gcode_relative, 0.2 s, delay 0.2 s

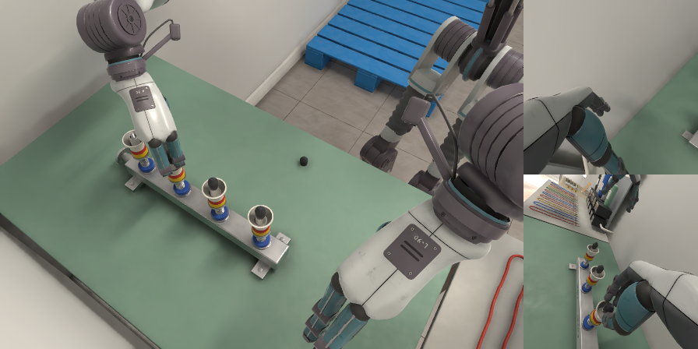R 758 -199 189, 1 -1 -100, 33 94 0, 22, tips 21 37 153, 34 79 154, 9 80 154. L 729 242 325, 0 0 -100, -100 0 0, 119, tips 21 13 152, 30 -130 154, 6 -130 154. Base. Camera 900 271 794, -35 -43 -83, -77 64 -2

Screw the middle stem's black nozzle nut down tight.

T1 G91 G1 X-0.4 Y0.4 Z0.6 A0.2 B0.2 C14.6 S14.2
T1 M100 (thumb) 0.0 0.9 0.0
T1 M100 (index) 0.0 -1.0 0.0
T1 M100 (middle) -0.8 -1.6 0.0
